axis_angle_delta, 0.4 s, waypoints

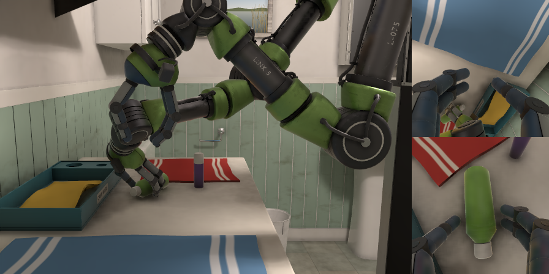R 578 -46 26, -28 -50 -82, -87 49 0, 60, tips 0 -39 145, 12 38 147, -12 38 147. L 530 249 207, 17 0 -99, 92 35 16, 33, tips 0 26 146, 12 -24 147, -12 -24 147. Base. Camera 416 910 318, 1 -99 -17, -100 -1 0

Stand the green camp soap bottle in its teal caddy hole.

right position: 0.0 -0.1 0.0; gripper: 5.1; thumb: 0.0 0.8 0.1; index: 0.0 -0.8 0.0; middle: 0.0 -0.9 0.0
left position: 0.0 -0.1 0.0; rotation: 0.03 0.20 -0.98 0.9; thumb: 0.0 0.0 0.0; index: 0.0 0.0 0.0; middle: 0.0 0.0 0.0
base: 0.0 0.0 0.0
